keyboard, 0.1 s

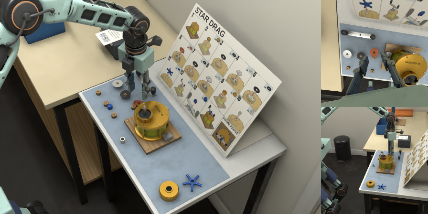R -62 996 926, 1 100 1, 81 0 -58, 45. Base. Camera 1857, 1 76 65, 100 -1 0

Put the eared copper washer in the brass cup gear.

> f8 w1 q1
